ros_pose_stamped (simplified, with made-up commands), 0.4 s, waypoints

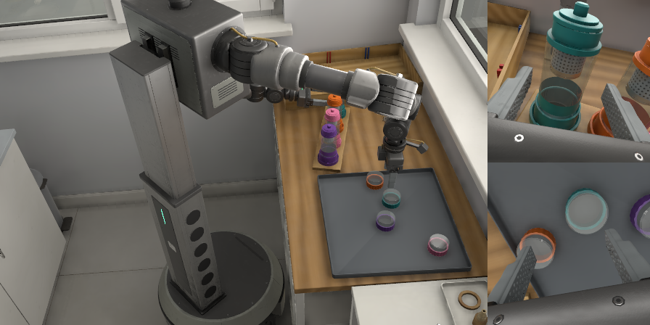R 384 -531 105, 0 1 -100, -72 -69 -1, 76. L 581 -99 102, 68 -71 -16, -72 -69 0, 76. Base. Camera -691 -1180 1305, 45 59 -68, 74 -67 -9
right_pose: {position: {x: 0.3836, y: -0.5306, z: 0.1050}, orientation: {x: -0.921, y: 0.390, z: 0.002, w: 0.005}}
right_gripper: {position: 0.0756}
left_pose: {position: {x: 0.5809, y: -0.0992, z: 0.1022}, orientation: {x: 0.701, y: -0.299, z: 0.596, w: 0.253}}
left_gripper: {position: 0.0760}
base: {forward: 0.0000, left: 0.0000, turn_left: 0.000}

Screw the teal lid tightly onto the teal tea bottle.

right_pose: {position: {x: 0.3720, y: -0.5593, z: 0.0730}, orientation: {x: -0.959, y: 0.283, z: 0.000, w: 0.003}}
left_pose: {position: {x: 0.6091, y: -0.1286, z: 0.1032}, orientation: {x: 0.701, y: -0.299, z: 0.595, w: 0.253}}
base: {forward: -0.0001, left: 0.0000, turn_left: 0.000}
